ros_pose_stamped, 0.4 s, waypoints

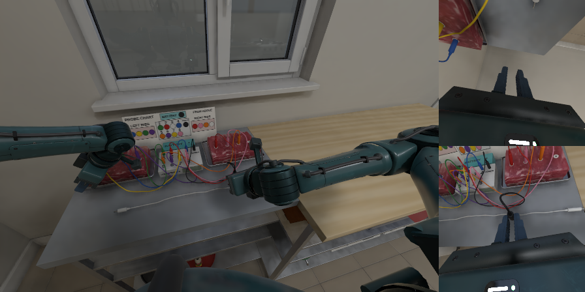R 414 -153 131, 71 9 -69, 13 -99 0, 11. L 488 285 141, 6 71 -70, -100 8 1, 19. Base. Head -14 39. Camera 112 -22 514, 75 -19 -63, -25 -97 0
right_pose: {position: {x: 0.4143, y: -0.1527, z: 0.1308}, orientation: {x: -0.918, y: -0.061, z: -0.390, w: 0.025}}
right_gripper: {position: 0.0110}
left_pose: {position: {x: 0.4884, y: 0.2846, z: 0.1410}, orientation: {x: -0.623, y: 0.680, z: 0.263, w: 0.282}}
left_gripper: {position: 0.0192}
base: {forward: 0.0000, left: 0.0000, turn_left: 0.000}
head: {pan: -0.249, tilt: 0.679}

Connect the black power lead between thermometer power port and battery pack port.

right_pose: {position: {x: 0.5548, y: -0.1357, z: 0.1342}, orientation: {x: -0.918, y: -0.061, z: -0.390, w: 0.025}}
right_gripper: {position: 0.0000}
left_pose: {position: {x: 0.4887, y: 0.2845, z: 0.1406}, orientation: {x: -0.623, y: 0.680, z: 0.263, w: 0.282}}
